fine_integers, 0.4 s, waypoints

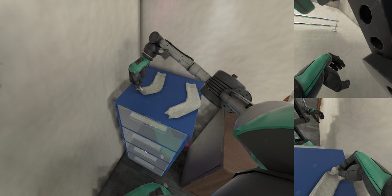R 553 -208 266, -8 0 -100, -2 100 0, 0, tips 15 41 125, 23 52 126, 4 50 125, -13 47 122, -27 49 109. L 198 193 121, 93 -18 -31, -31 5 -95, 42, tips 15 -18 124, 21 -75 125, 4 -76 125, -12 -76 122, -27 -78 109. Base. Head -25 41. Camera 119 -36 656, 61 -32 -72, -42 -91 4
55292,-20846,26640,326,-30591,-51,0,1501,4055,12522,2283,5221,12628,359,4962,12505,-1254,4704,12204,-2728,4880,10945,19830,19349,12122,-13285,15918,-11602,4225,1457,-1811,12438,2100,-7509,12516,413,-7562,12487,-1244,-7615,12168,-2729,-7802,10906,0,0,0,-4391,7190

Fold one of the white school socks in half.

55308,-21073,26808,459,-30588,-46,0,1738,6107,11753,2014,3951,12183,410,4606,12338,-1253,4697,12204,-2720,4876,10946,19842,19346,12109,-13286,15919,-11601,4230,1464,-1785,12440,2095,-7487,12524,413,-7576,12491,-1247,-7600,12165,-2705,-7793,10943,1,-2,3,-4389,7191
